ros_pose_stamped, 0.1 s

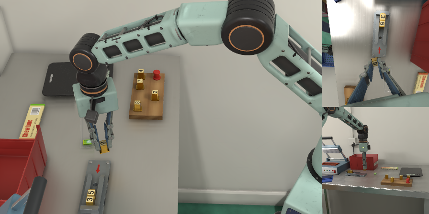R 565 238 984, -1 0 -100, 63 77 -1, 17. Camera -2 787 1829, 42 -60 -68, -83 -56 -1
pose: {position: {x: 0.5649, y: 0.2381, z: 0.9842}, orientation: {x: -0.336, y: -0.942, z: 0.002, w: 0.004}}
gripper: {position: 0.0170}

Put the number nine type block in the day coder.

pose: {position: {x: 0.5604, y: 0.2713, z: 0.9746}, orientation: {x: -0.462, y: -0.887, z: 0.002, w: 0.004}}
gripper: {position: 0.0092}
